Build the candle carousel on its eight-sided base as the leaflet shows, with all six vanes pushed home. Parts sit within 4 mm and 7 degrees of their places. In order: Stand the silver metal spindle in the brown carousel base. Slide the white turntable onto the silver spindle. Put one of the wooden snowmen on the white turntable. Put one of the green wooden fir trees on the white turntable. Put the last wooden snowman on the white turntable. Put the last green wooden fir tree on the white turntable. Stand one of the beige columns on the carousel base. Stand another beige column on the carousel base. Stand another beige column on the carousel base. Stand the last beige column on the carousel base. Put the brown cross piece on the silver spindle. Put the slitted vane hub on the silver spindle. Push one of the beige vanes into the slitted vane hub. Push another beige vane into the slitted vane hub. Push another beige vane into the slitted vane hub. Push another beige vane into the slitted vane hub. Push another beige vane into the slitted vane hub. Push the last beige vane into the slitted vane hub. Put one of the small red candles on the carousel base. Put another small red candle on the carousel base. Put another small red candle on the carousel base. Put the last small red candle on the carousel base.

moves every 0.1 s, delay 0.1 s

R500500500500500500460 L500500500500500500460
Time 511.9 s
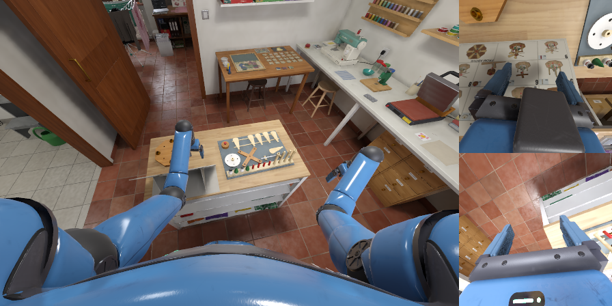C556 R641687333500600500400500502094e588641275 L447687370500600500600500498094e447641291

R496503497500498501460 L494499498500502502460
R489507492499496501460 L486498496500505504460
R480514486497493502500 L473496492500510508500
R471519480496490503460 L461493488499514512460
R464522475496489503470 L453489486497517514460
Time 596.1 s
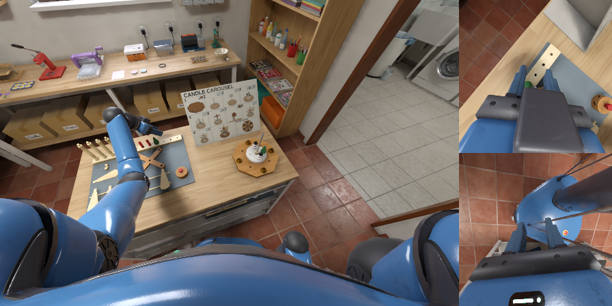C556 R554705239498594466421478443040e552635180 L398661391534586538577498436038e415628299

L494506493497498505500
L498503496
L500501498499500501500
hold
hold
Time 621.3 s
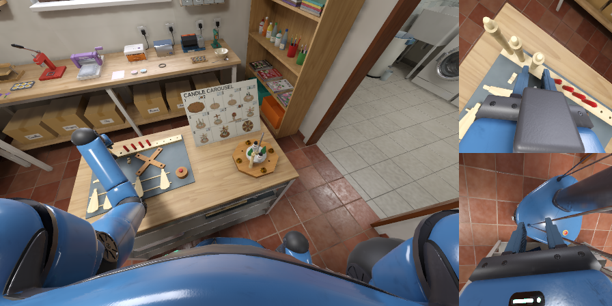C556 R554705239498594466421478443040e552635180 L343657361459582540570500571028e414640281

L490505509501500500500
L490506510
L491504509
L493503506
L496501503
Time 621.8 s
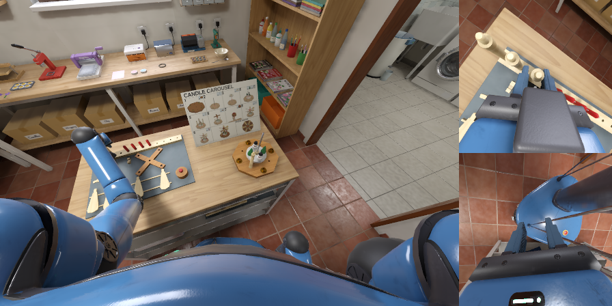C556 R554705239498594466421478443040e552635180 L338660365459582540570500571028e411637284

hold
hold
L500500500500500500471
hold
hold
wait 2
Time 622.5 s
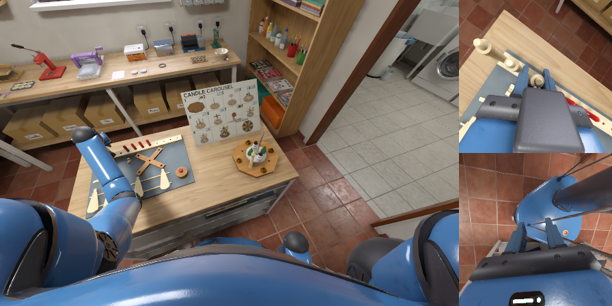C556 R554705239498594466421478443040e552635180 L337660366459582540570500571023e410637284

hold
hold
hold
L500487500
L502476500500501500500
L511474500500506500500
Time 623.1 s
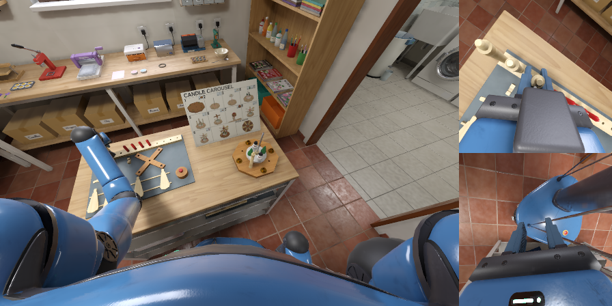C556 R554705239498594466421478443040e552635180 L337657366459582541570500571018e410636285

L523477501500511501500
L537481502500514501500
L549485502500516500500
L555489502500516500500
L556492501500514501500
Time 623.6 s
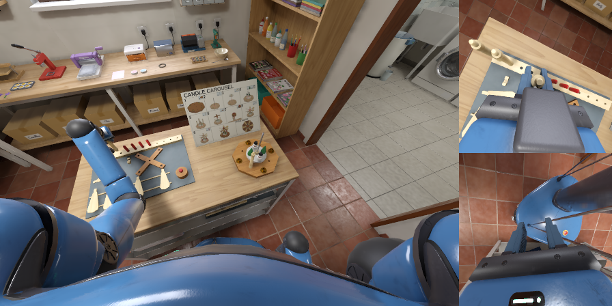C556 R554705239498594466421478443040e552635180 L356646367469581549585501553018e416640283

L557494501500513500500
L557496501500512500500
L557497501499511500500
L557498502499510500500
L557499502500509499500
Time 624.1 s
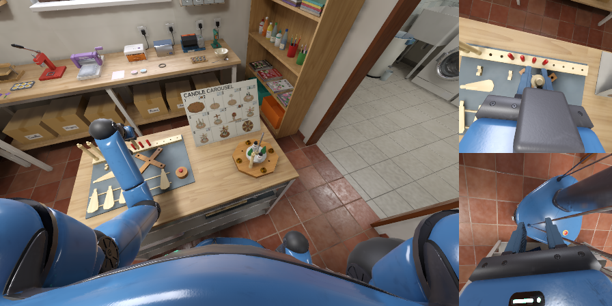C556 R554705239498594466421478443040e552635180 L387643367479581555594502533018e428646279

L557500502500509499500
L556501502500509500500
L556502502499509500500
L556503502499509499500
L556503503500508499500
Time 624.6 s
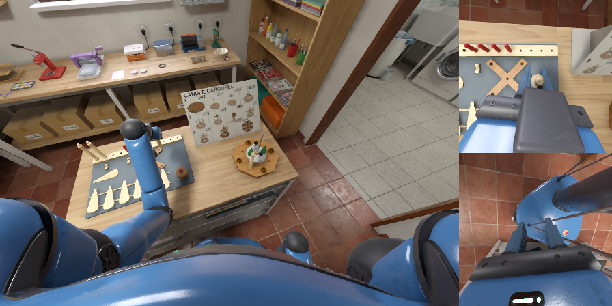C556 R554705239498594466421478443040e552635180 L418643369489581557599502516018e439649277

L556504503500508499500
L556504503500508499500
L556505503500508499500
L556506503500508499500
L555506503500508499500
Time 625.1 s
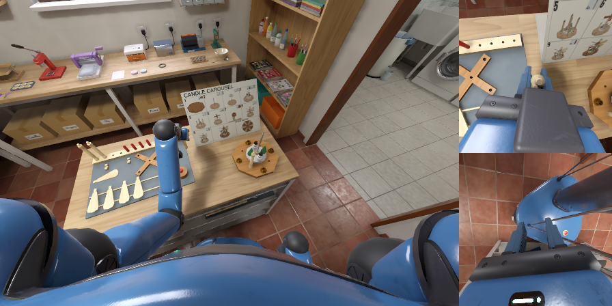C556 R554705239498594466421478443040e552635180 L449646371498582558600501502018e449649275

L555506504500508499500
L555506504500507499500
L555507503500507499500
L555506504500506499500
L555506504500506499500
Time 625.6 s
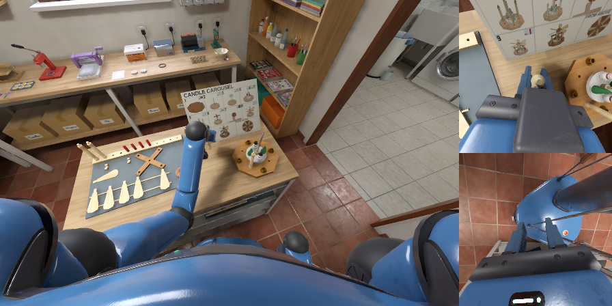C556 R554705239498594466421478443040e552635180 L479650373507582557599500488018e458648277

L555506503500506499500
L554506503500505499500
L552505503500504499500
L547505503500503499500
L535503502
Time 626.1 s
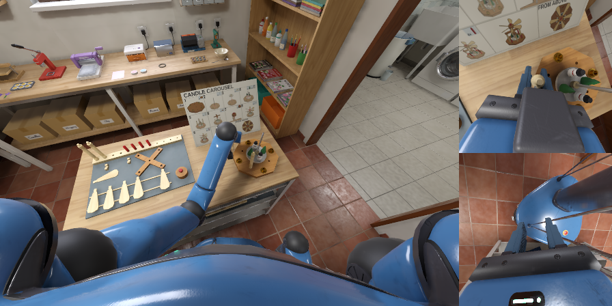C556 R554705239498594466421478443040e552635180 L511654375513582556598499479018e469644281

L521502501500501500500
L510501501
L505500501
hold
hold
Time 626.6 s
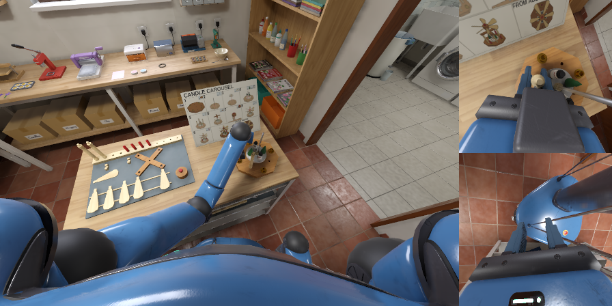C556 R554705239498594466421478443040e552635180 L518654376514582556598499478018e472642282

hold
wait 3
L500504500
L500508500501500499500
L500508500
L499506501
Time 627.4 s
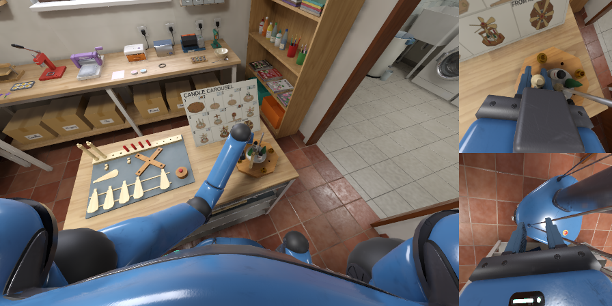C556 R554705239498594466421478443040e552635180 L518657376514581557598498478018e471643281

L499506500
L500506500
L501507500
L500507499
L500505499
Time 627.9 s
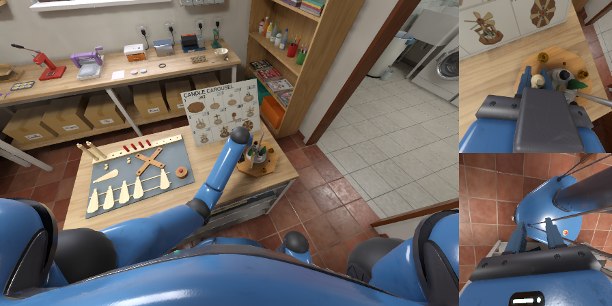C556 R554705239498594466421478443040e552635180 L518660376514581557598498478018e471644280

L500503500
hold
hold
L500500500500500500510
hold
hold
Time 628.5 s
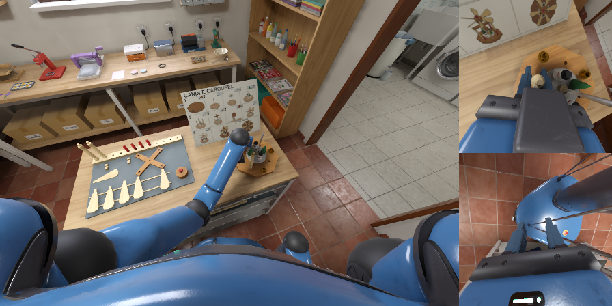C556 R554705239498594466421478443040e552635180 L518661376514581557598498478018e470644280

hold
hold
hold
hold
hold
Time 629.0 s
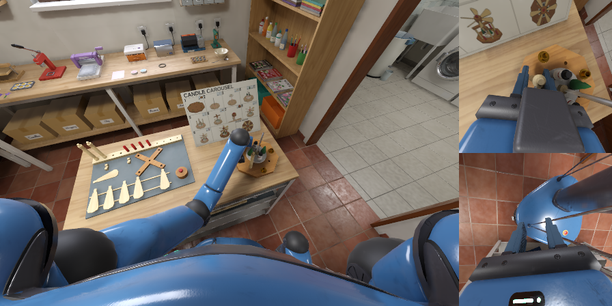C556 R554705239498594466421478443040e552635180 L518661376514581557598498478028e471644280

L498497492
L495493483
L494491476
L492491475
L484493479499497500500
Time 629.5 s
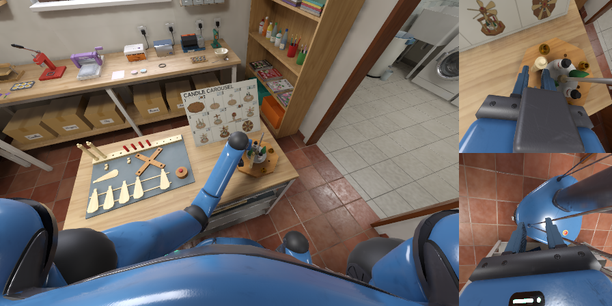C556 R554705239498594466421478443040e552635180 L514657366514581557598498479028e468647274

L474495485500494499500
L460497491500491499500
L449499494500489499500
L445500496500488499500
L444500497499487500500
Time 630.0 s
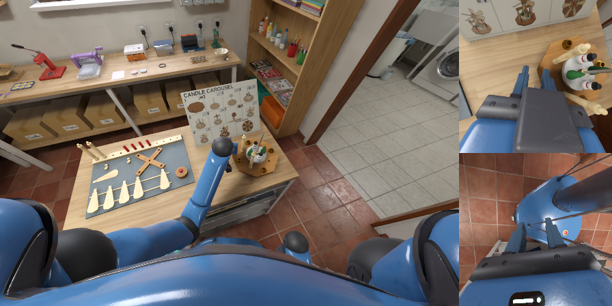C556 R554705239498594466421478443040e552635180 L493656361506581559600496495028e459652266

L444500499499487500500
L444501500499487501500
L443501499499487501500
L443501499499487501500
L444501500499487501500
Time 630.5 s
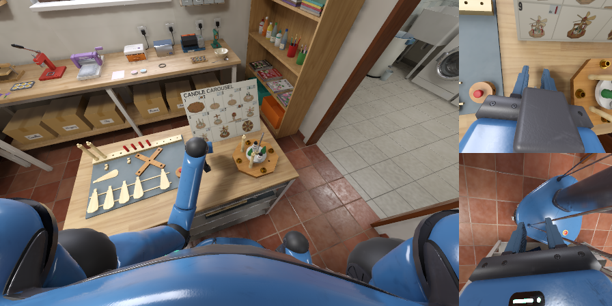C556 R554705239498594466421478443040e552635180 L461657360492582557598496519028e451653262

L444501501500487501500
L444501500500488501500
L444501500499488502500
L444500500499488502500
L444500500500489501500
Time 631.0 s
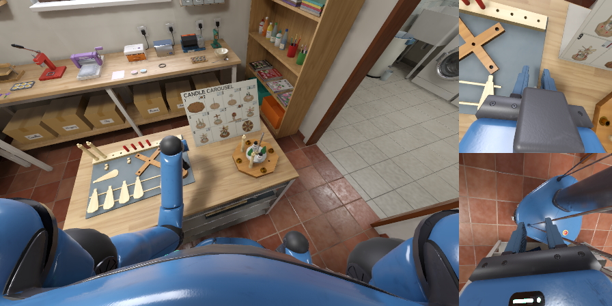C556 R554705239498594466421478443040e552635180 L431657360478582552591498541028e446653263

L444501500500490501500
L444501499500490501500
L444500498500490501500
L445500498499491501500
L445499499499492501500
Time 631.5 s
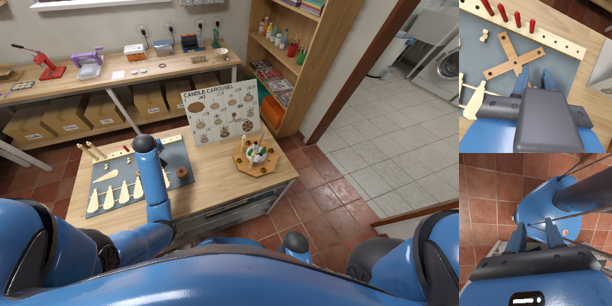C556 R554705239498594466421478443040e552635180 L400658359468582547582499557028e438652267

L445499498500492501500
L445499497500493501500
L445499497500493501500
L446499497500494500500
L446500497500495500500
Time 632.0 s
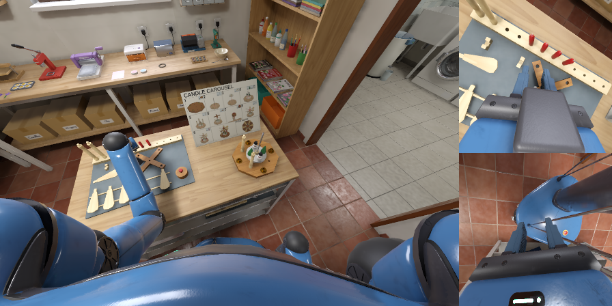C556 R554705239498594466421478443040e552635180 L369658357462582542574500567028e427648273

L445499498500496501500
L446499498500497501500
L449499499
L454499500500499500500
L466499501500499500500
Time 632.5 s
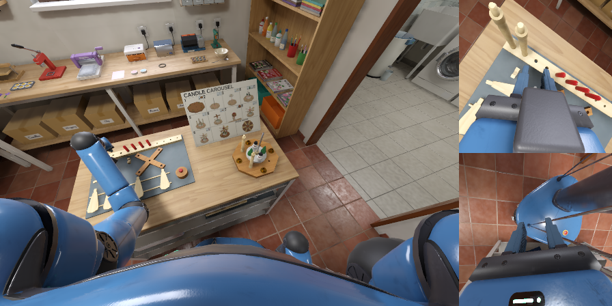C556 R554705239498594466421478443040e552635180 L340658356460582540571500571028e413641278

L479500501
L490500501
L496499500
L499499500
hold
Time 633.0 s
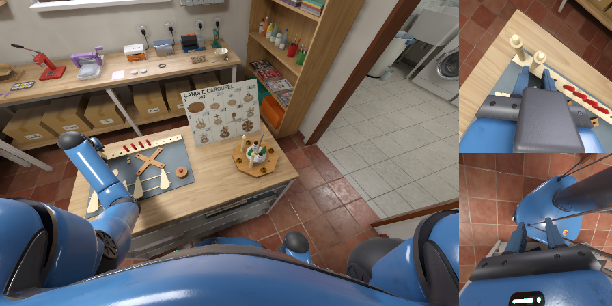C556 R554705239498594466421478443040e552635180 L334658356460582540570500571028e409639280

hold
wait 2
L497501503
L493503507
L490504510
L489505510
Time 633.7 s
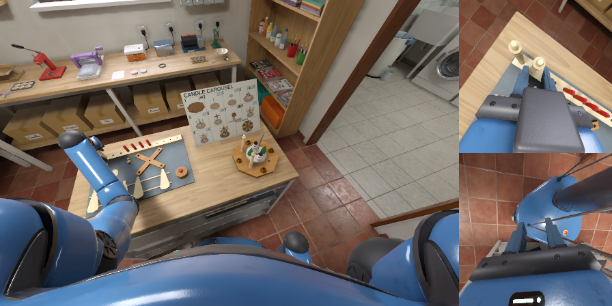C556 R554705239498594466421478443040e552635180 L331659359460582540570500571028e407637281

L490504509
L493503507
L496500504501499501500
hold
L501500500500500500500
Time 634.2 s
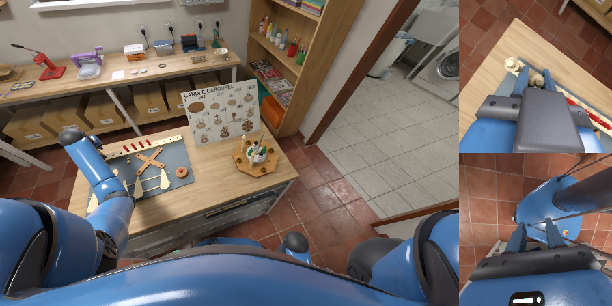C556 R554705239498594466421478443040e552635180 L328660362459582540570500572028e406634283

L501500500500500500471
L500500500500500500500
hold
hold
hold
hold
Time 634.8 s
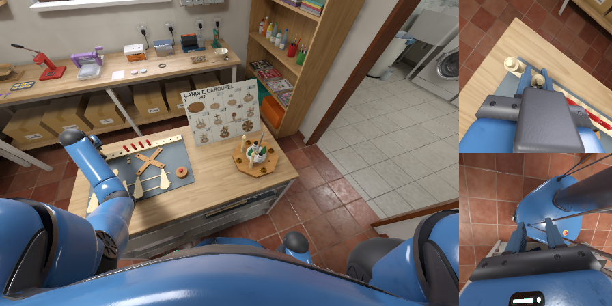C556 R554705239498594466421478443040e552635180 L328661362459582540570500572019e406634283

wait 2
L500487500
L502476500500501500500
L511476499501506501500
L523481498501512501500
L538487497501517501500
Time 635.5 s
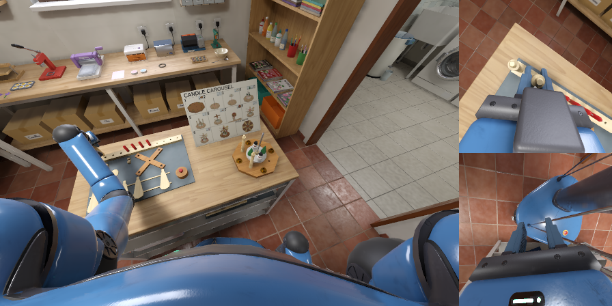C556 R554705239498594466421478443040e552635180 L333651362462581544576500565019e406635283

L549491496502520501500
L554495495502522501500
L556497494501522501500
L557498494500521501500
L557499494500520500500
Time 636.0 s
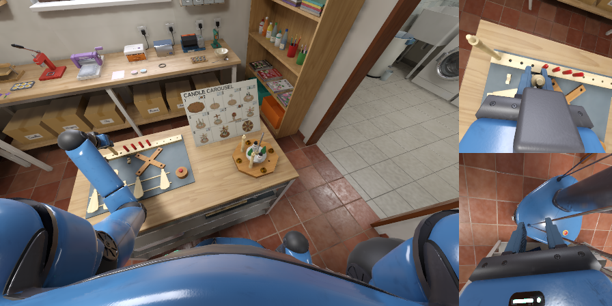C556 R554705239498594466421478443040e552635180 L359648359478579557594501535019e418645274

L558500494500519500500
L558501493500518500500
L557501492499518500500
L557501492499517499500
L557501492499515499500
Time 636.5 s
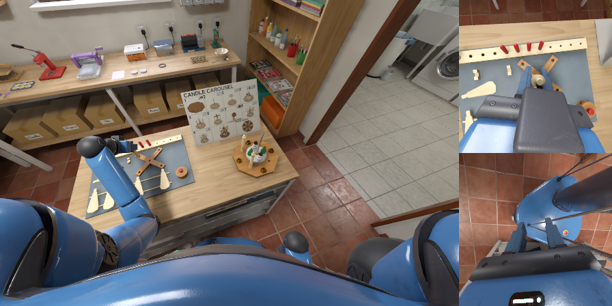C556 R554705239498594466421478443040e552635180 L390648356497579561600503501019e429650267

L557502492499514499500
L556502492499514499500
L556501492499513499500
L556501492499512499500
L556501492499511499500
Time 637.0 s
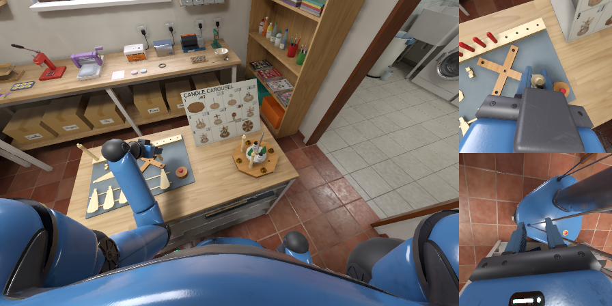C556 R554705239498594466421478443040e552635180 L421648352513580558597502476019e438654261

L556501492499510499500
L556501491499510499500
L556500491499509499500
L555500491499508499500
L555500492499507499500
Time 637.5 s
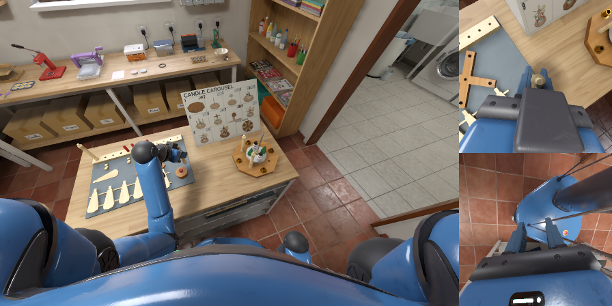C556 R554705239498594466421478443040e552635180 L454649346524581553591500458019e445655256

L555500491499507499500
L555500491500506499500
L555500491500505499500
L554500491499505499500
L554500491499505499500
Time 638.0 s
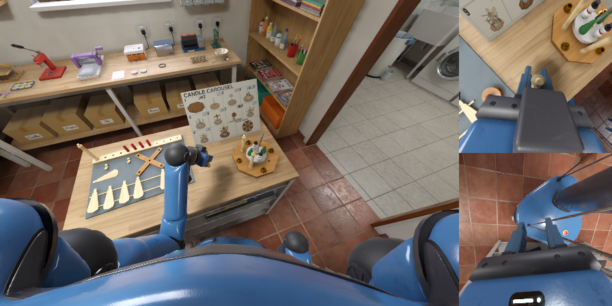C556 R554705239498594466421478443040e552635180 L481649342530581550586499450019e451655256

L554500491500504500500
L554500490500503500500
L554501490500503499500
L554501490500503499500
L554499492
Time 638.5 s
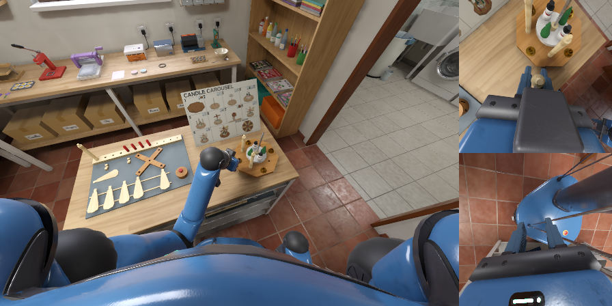C556 R554705239498594466421478443040e552635180 L514649337533581548583499444019e460653259

L553498496500502500500
L552497505
L550497514
L545502525500501499500
L538507535500502499500
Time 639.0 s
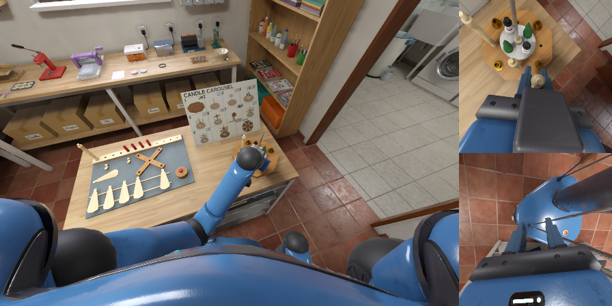C556 R554705239498594466421478443040e552635180 L540648340534582547582499442019e475647269

L531510539
L524512537
L516510529
L509506519
L503503510
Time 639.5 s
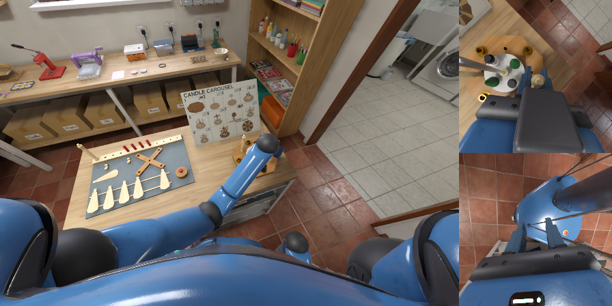C556 R554705238498594466421478443040e552635180 L554654357535582546581499441019e483639279

L500501505
hold
L500500501
L500500501500500501500
hold
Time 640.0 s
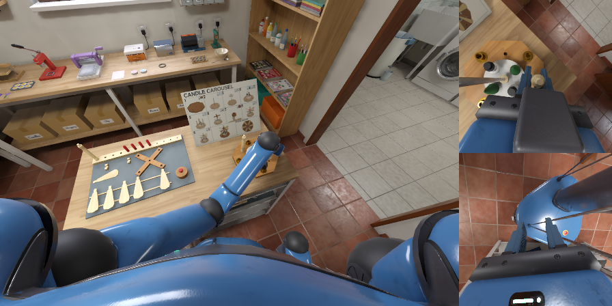C556 R554705239498594466421478443040e552635180 L554655360535582546581499441019e484639280

hold
hold
L499502499
L499504498
L499505499500501499500
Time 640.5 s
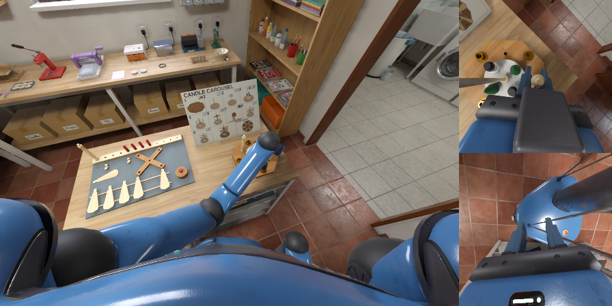C556 R554705239498594466421478443040e552635180 L554656359535582546581499441019e483639279

L500505500
L500505500
L500505499
L500505499
L500506500
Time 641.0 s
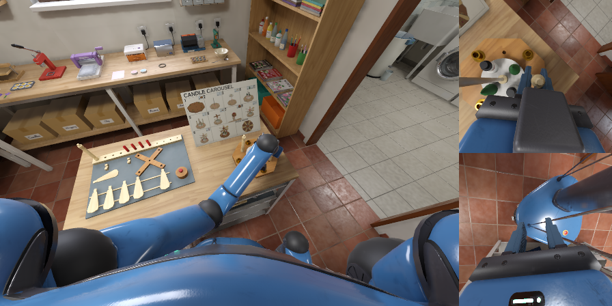C556 R554705239498594466421478443040e552635180 L554659359535582546580499440019e482640278

L500507500
L500508500
L500505500
L500502500
hold
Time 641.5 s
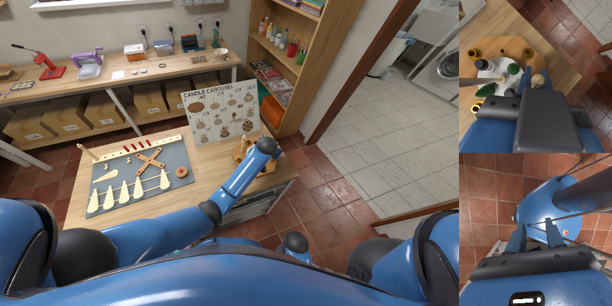C556 R554705239498594466421478443040e552635180 L554662359535581546580499440019e482641278

hold
L500501500500500500510
L500501500500500500509
hold
hold
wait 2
